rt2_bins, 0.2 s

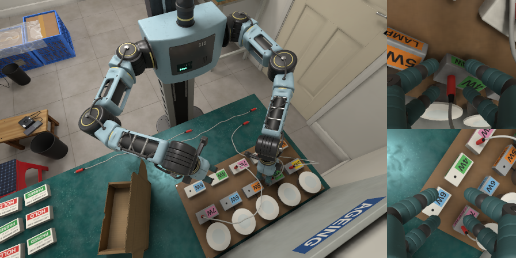R 536 -166 199, 2 33 -95, 80 57 22, 28, tips 19 -22 131, 19 22 131, -19 22 131, -19 -22 131. L 641 99 54, 32 19 -93, -50 87 0, 28, tips 19 22 131, 19 -22 131, -19 -22 130, -19 22 130. Base. Camera 665 -276 816, -41 22 -88, 44 90 2

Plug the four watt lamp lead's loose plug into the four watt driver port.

0 109 159 123 148 140 117 192 128 128 128 128 128 128 128 128 128 128 128 128 125 129 148 114 136 135 191 128 128 128 128 128 128 128 128 128 128 128 128 128 128 128
